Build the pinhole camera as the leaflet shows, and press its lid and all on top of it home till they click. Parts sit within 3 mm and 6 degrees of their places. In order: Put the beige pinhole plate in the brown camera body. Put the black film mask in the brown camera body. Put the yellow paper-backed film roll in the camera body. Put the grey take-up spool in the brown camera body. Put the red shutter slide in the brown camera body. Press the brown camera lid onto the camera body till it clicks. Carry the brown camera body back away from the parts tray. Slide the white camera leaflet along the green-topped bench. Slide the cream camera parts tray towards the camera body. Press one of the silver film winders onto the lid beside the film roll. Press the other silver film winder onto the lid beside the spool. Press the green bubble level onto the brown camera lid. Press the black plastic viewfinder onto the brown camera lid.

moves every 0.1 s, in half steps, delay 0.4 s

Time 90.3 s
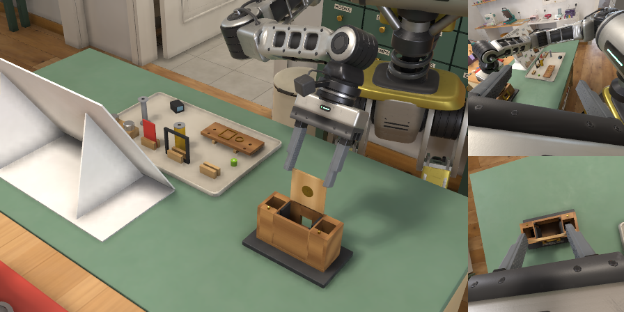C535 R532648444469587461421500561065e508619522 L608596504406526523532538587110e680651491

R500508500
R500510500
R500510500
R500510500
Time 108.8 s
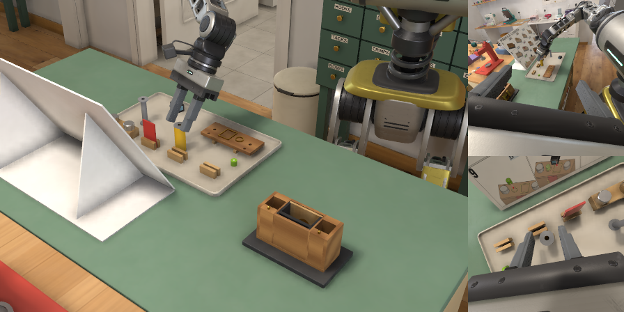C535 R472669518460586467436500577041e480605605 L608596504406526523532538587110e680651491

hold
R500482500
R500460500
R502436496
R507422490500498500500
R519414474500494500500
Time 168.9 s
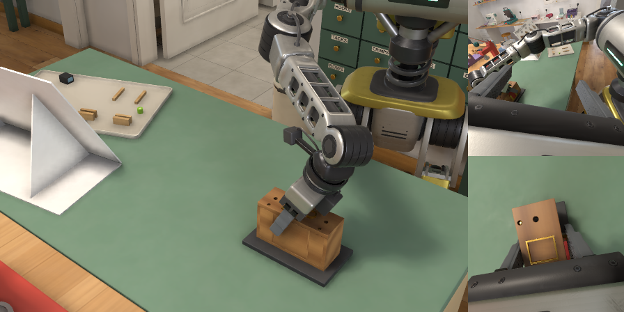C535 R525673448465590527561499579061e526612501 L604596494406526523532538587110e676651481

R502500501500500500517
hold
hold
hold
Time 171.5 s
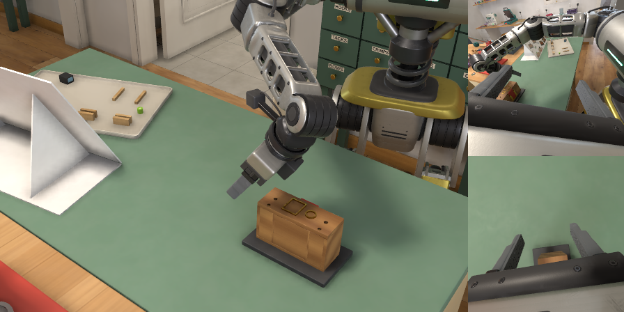C535 R505659460457581540556489582078e513601506 L604596494406526523532538587110e676651481

R414506549527488510460
R413508548524488511460
R413508548524488511473
R413506548526490511500
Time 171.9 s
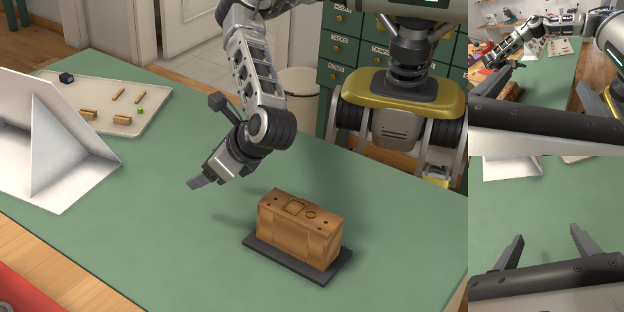C535 R486661470448569550550477583078e506601510 L604596494406526523532538587110e676651481

R414506547526490511500
R414506547526488511500
R415506545524488511500
R425506539520490509500
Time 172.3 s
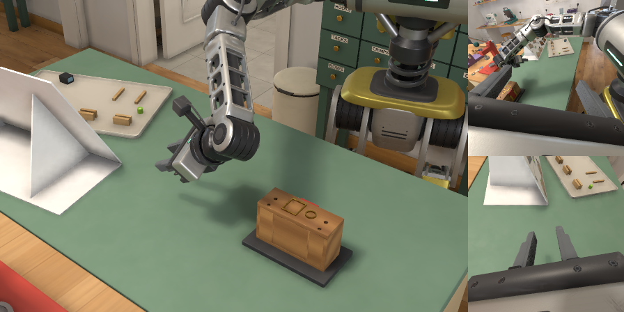C535 R468663481438554557545465582034e500603515 L604596494406526523532538587110e676651481

R441504530517492507500
R467502519512496504500
hold
hold
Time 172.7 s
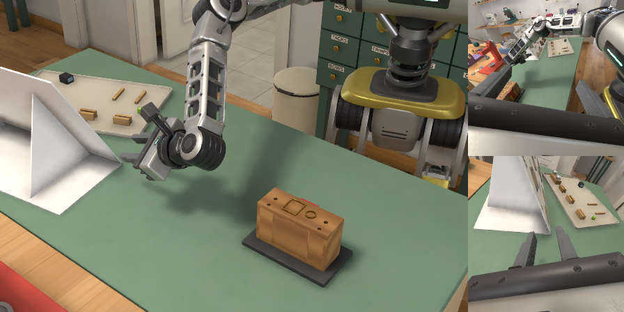C535 R449664490430538561542454578034e496606519 L604596494406526523532538587110e676651481

hold
hold
R486502506e492508511
R473502513e484512521
R465504520499500502500
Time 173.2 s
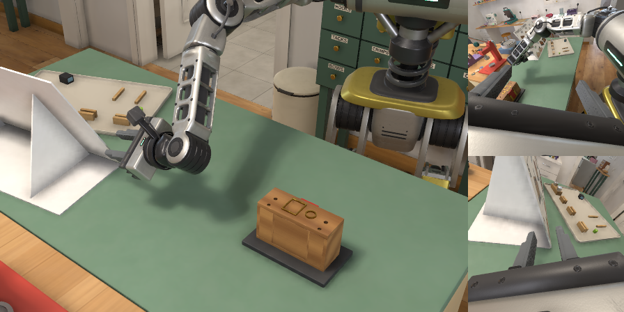C535 R443664494428532561542449576034e494608520 L604596494406526523532538587110e676651481

R467504519
R468502517
R468502517
R469504515498500499500e487512516
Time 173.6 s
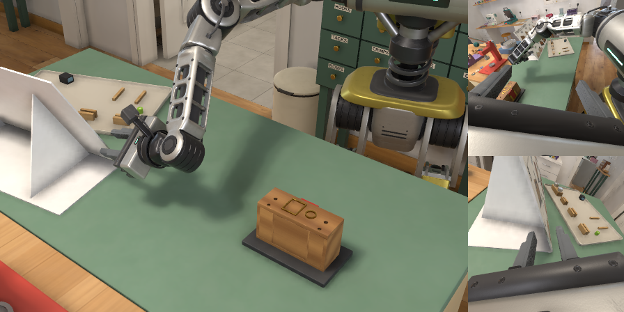C535 R440665495428533561542450576034e492610522 L604596494406526523532538587110e676651481

R475504514e487510520
R485502508
hold
R501498498
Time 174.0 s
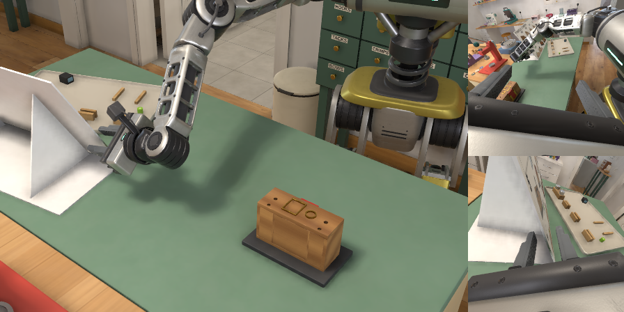C535 R433665499428532561542450576034e490610525 L604596494406526523532538587110e676651481

R502500501500500500466
R500500500
hold
hold
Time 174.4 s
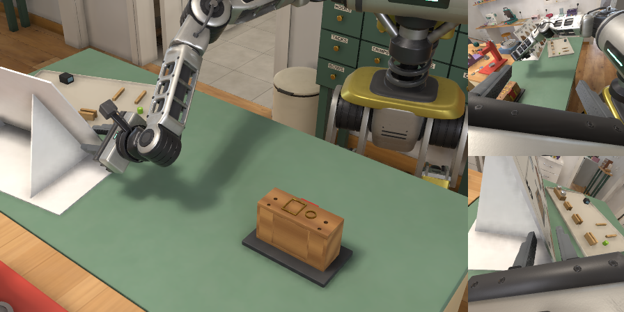C535 R430666500428533561542451576034e488612527 L604596494406526523532538587110e676651481

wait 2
R510500494
R520500488
R532500483
R538500480500502500500
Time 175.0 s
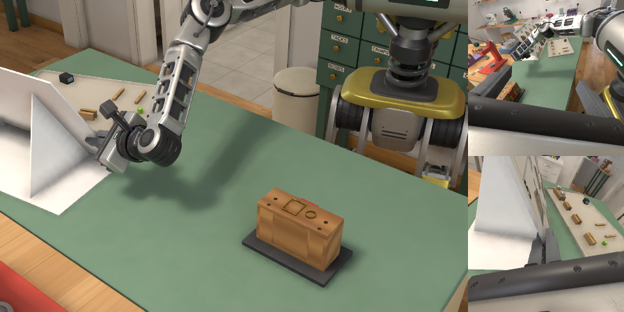C535 R430665500428533561542450576003e488612527 L604596494406526523532538587110e676651481

R541500479
R541500479500504500500
R541500479
R542500477
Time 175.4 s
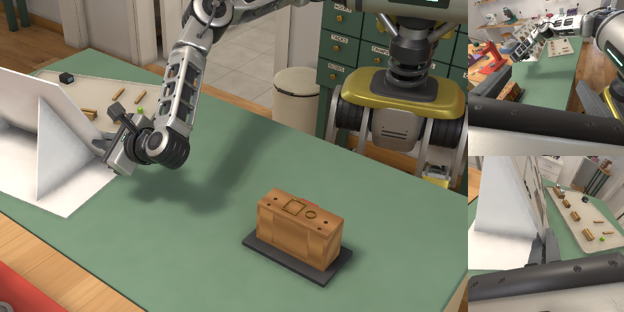C535 R435665498428533561542450576003e489612526 L604596494406526523532538587110e676651481

R542500477500502500500
R541500479
R541500479500502500500
R541500479500502500500
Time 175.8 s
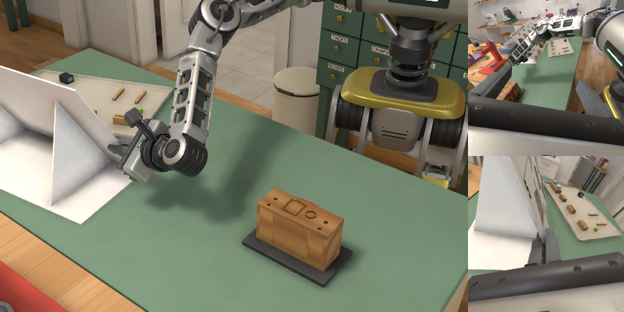C535 R444665493429533563543450575003e493613522 L604596494406526523532538587110e676651481

R541500479
R538500480500502500500
R533500481
R525500486
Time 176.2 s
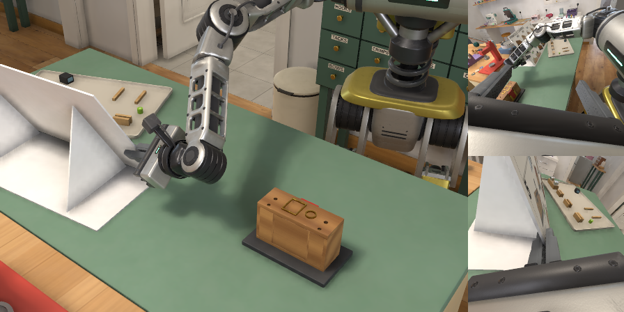C535 R452665489430533564545450574003e497614518 L604596494406526523532538587110e676651481

R515500492
hold
hold
hold
